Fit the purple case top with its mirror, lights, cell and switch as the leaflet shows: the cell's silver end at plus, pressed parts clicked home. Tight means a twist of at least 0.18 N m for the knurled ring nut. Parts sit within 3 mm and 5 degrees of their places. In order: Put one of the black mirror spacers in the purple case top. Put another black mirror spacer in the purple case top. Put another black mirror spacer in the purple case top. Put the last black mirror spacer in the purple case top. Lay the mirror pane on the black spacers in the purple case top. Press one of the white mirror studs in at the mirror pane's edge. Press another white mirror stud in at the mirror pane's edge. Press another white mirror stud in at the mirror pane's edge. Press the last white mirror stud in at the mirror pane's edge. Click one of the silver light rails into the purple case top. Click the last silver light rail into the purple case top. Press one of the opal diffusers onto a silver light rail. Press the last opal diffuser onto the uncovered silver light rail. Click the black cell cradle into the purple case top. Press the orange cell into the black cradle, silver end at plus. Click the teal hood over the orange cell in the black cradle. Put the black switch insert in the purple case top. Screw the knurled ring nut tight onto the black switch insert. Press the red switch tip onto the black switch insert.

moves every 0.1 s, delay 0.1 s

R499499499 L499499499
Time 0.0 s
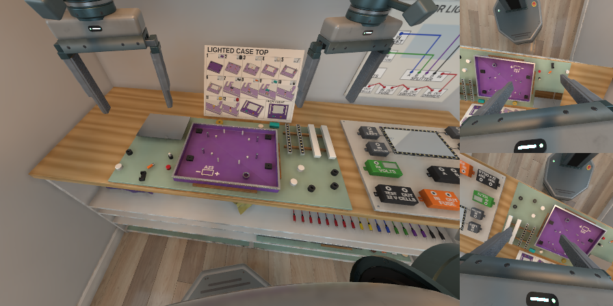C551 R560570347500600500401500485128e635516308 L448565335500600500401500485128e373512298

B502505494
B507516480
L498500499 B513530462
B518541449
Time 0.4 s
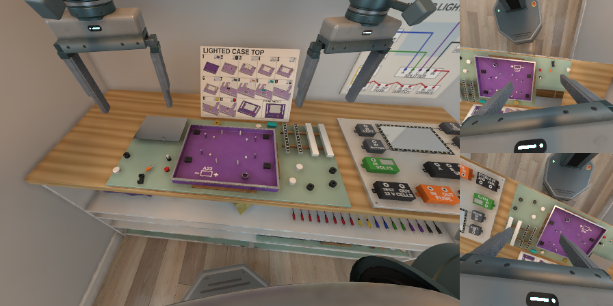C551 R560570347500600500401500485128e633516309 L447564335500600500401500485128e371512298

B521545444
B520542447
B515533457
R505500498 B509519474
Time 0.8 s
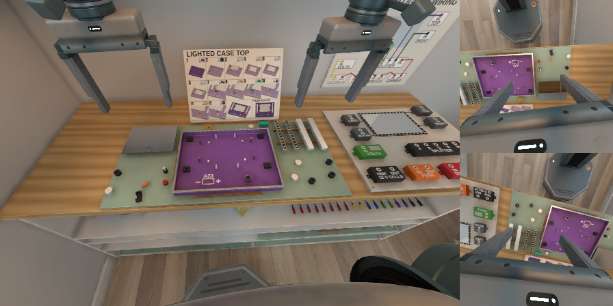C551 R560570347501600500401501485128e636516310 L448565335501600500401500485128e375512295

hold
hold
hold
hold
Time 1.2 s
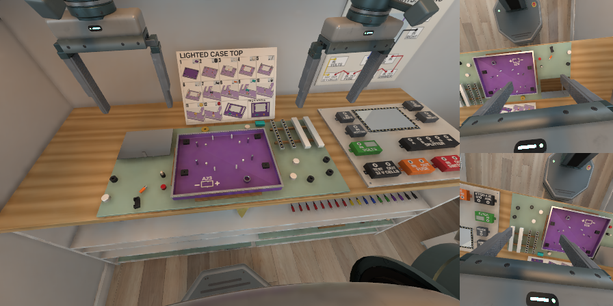C551 R560570346500600500401500485128e635516307 L448565334500600500401500485128e373512298

R497499500
hold
hold
hold
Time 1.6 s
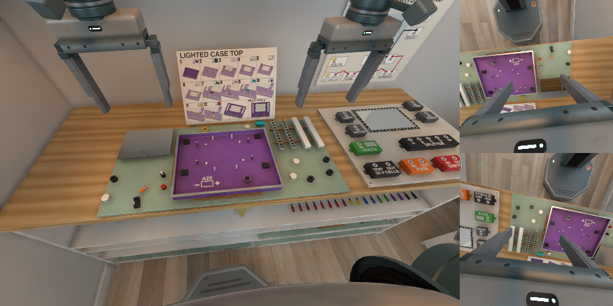C551 R560570347500600500401500485128e635516308 L448565335500600500401500485128e373512298

R503511496500505500460 L492507500500503500460
R504524493500511500460 L483517502500506500460
R507540489500519500460 L471530505500510500460
R508549487500524500460e514520493 L464537506500513500460
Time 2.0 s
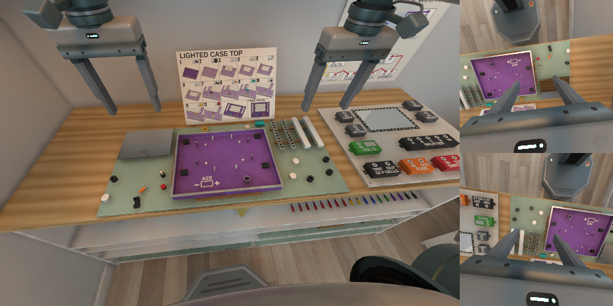C551 R561575346500600500400500493088e636518308 L444569336500600500401500490088e370514297

R511555485500526500460 L460541506500515500500
R511556484500527500460 L459542506500516500500
R511557484500527500460 L459542506501516500500
R511557484500527500484 L459542507501515500500
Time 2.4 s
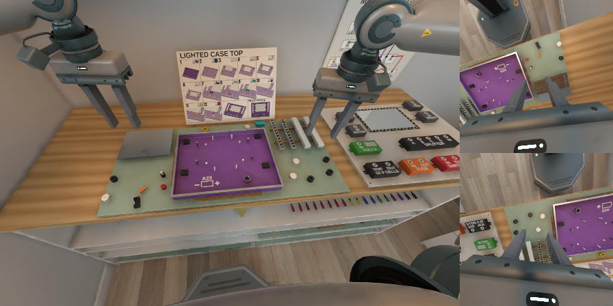C551 R565596340501600500403501526046e641526305 L430584338500600499400500508050e361526293

R511557484500526500500e511525493 L459542507501515500500e480528482
R511556485500526500500e510523493 L461540507500515500500e482524482
R510555486501524500500e509523494 L467534505500512501500
R509555488501521500500e506524497 L474525504501509501500
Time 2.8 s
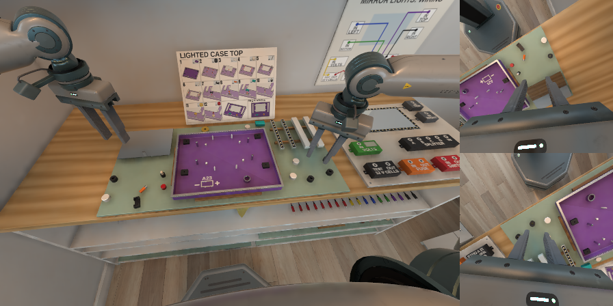C551 R569617335501600499417501556040e646535302 L416599341501600499404501527050e353537285

R506552491500514500500e502522502 L485515502501505501500
R504548495500508500500e498520506
R501538497e496514508 L499501499500501500500
R500528498
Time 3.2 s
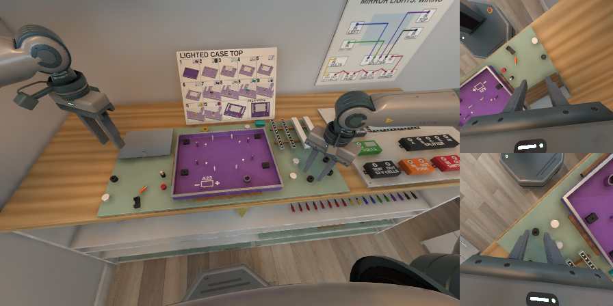C551 R571634333501600499428501569040e647544302 L410604342500600500406500533050e350540282

R500515499
hold
hold
hold
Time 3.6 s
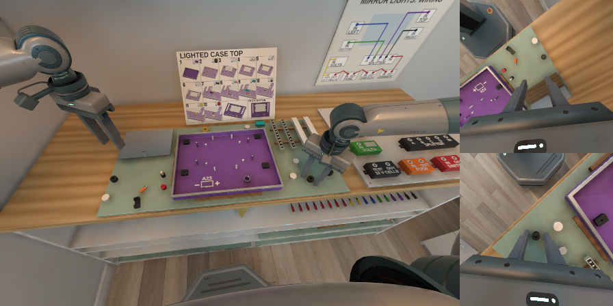C551 R571642333501600500428501570040e646547303 L410605342500600500406500534050e350541282

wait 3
R499498499 L500498499
hold
L500498498
hold
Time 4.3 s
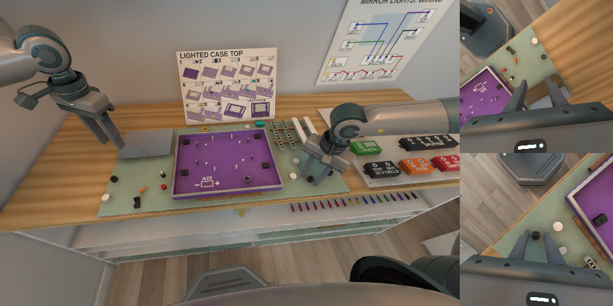C551 R571641333501600500428500570040e646546303 L410604342500600500406500534050e350540282

hold
hold
R501499499
R502499499500500500460
hold
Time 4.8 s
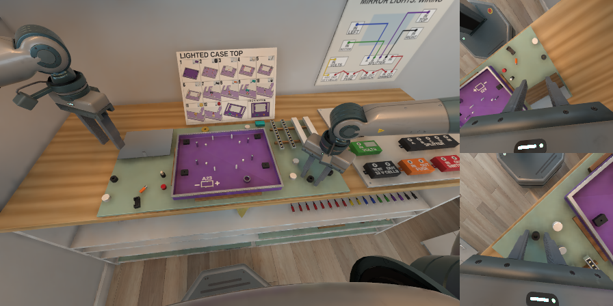C551 R571641333501600500428500570040e646546303 L411604342500600500406500534050e350540282

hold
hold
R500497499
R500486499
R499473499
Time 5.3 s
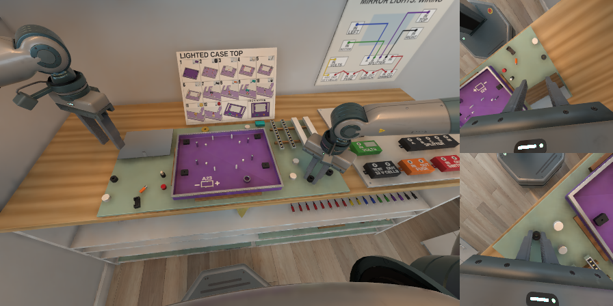C551 R572641333500600500428501570021e646546303 L410604342500600500406500534050e350540282

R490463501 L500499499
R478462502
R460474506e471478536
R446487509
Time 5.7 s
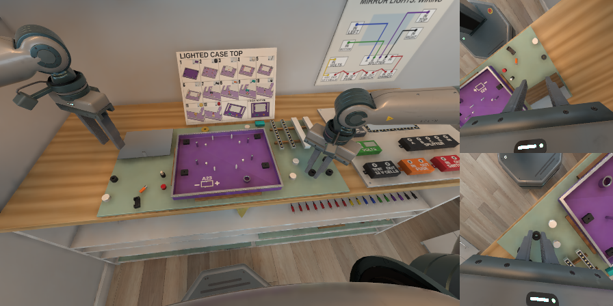C551 R570632333500600500428500570021e645542304 L410604342500600500406500533050e350540282

R437497511
R434499511
R435500510e441493548
R435500510e439494543
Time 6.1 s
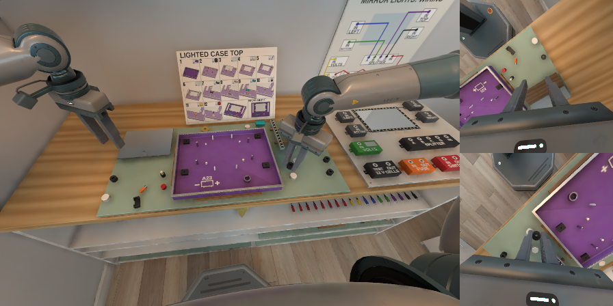C551 R548627337501600499428501570021e628536322 L411604342500600500406500533050e350540282

R435500510e439495538
R435500510e437499534
R435500511e438499529
R435500511
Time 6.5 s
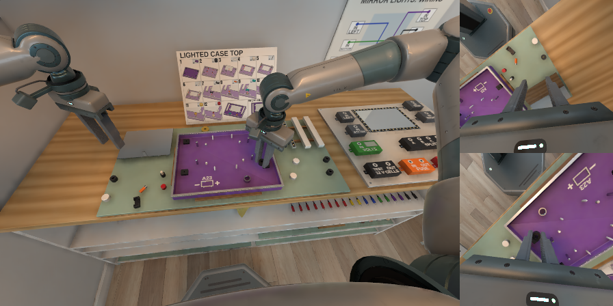C551 R527627341501600499428501570021e605534337 L411604342500600500406500534050e350540282

R436500511
R435499511
R436499511
R438501510e440507510
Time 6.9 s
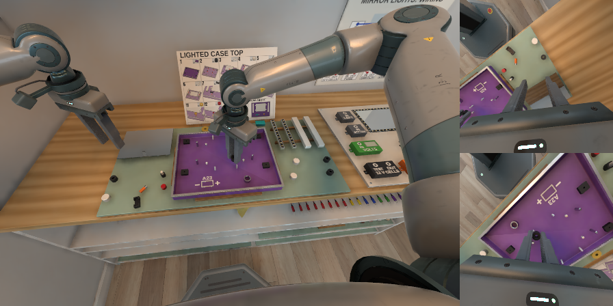C551 R501627346501600499428501570021e581535345 L411604342500600500406500534050e351540282

R448507509e449507506
R461514507
R478520504
R490521502
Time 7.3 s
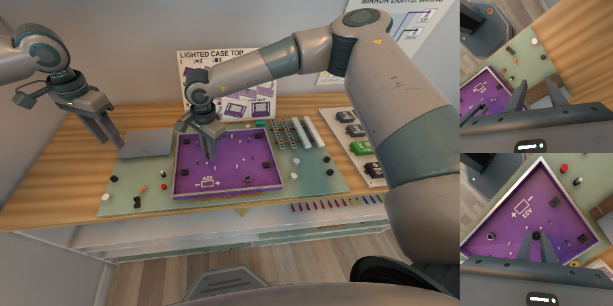C551 R481629349501600499428501570021e562537348 L411604342500600500406500534050e351540282

R498515500
hold
hold
hold
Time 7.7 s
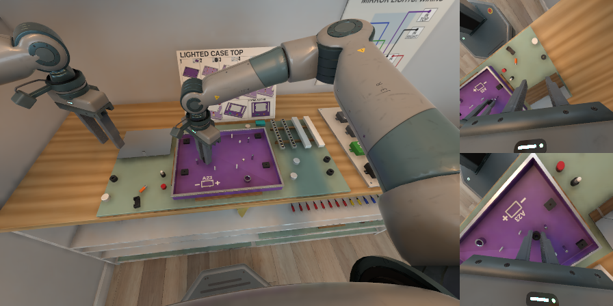C551 R478635350501600500428501570021e559541349 L411603342500600500406500534050e351540282

hold
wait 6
R502499499
hold
hold
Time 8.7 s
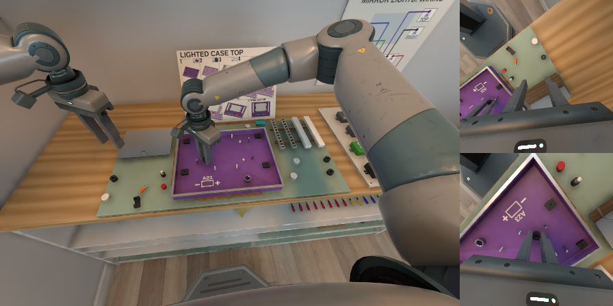C551 R478635350501600500428500570021e559541349 L411604342500600500406500534050e351540282

hold
R502503498
R502507498
R502510498
R501510499
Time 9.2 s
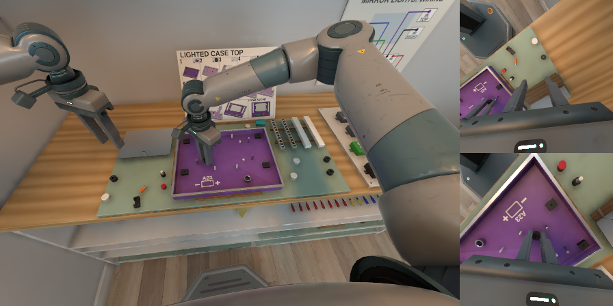C551 R478637349501600500428501570021e559542349 L411604342500600500406500534050e351540282

R501506499
R501503499
hold
hold
